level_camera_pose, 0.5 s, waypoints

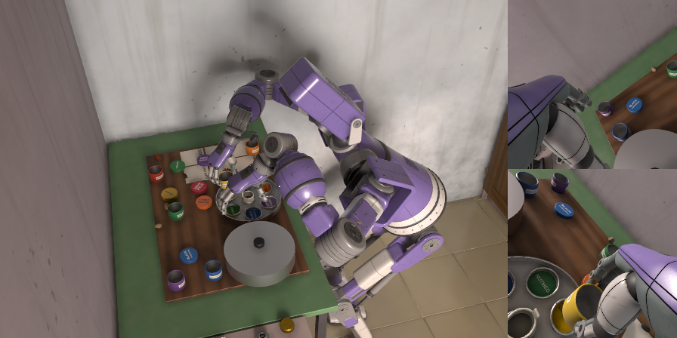R -159 1289 1407, 8 100 6, -81 10 -58, 45, tips 15 15 124, 24 76 125, 6 75 125, -10 42 56. L -80 1100 1098, 0 100 0, 98 0 18, 96, tips 15 12 123, 21 -106 124, 4 -106 125, -13 -107 122. Base. Camera 1396, -3 67 75, 100 5 0
R460822602508600506419510442045t500500500i500500500m500500500r500500500 L480775524500600500598500518096t500500500i500500500m500500500r500500500 B500500500

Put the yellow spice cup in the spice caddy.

R460832602508599506419510442030t501519497i499490499m500491498
